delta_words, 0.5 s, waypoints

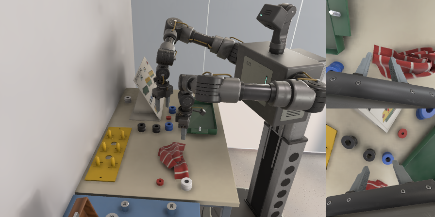R -1 697 1242, 0 100 0, 76 0 65, 57. L 108 761 1073, 0 100 0, -22 0 -97, 42. Base. Camera 838, 0 49 87, 100 0 0

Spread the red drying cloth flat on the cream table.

R right 1 L left 2 down 63 away 2 cw 5 B500500500
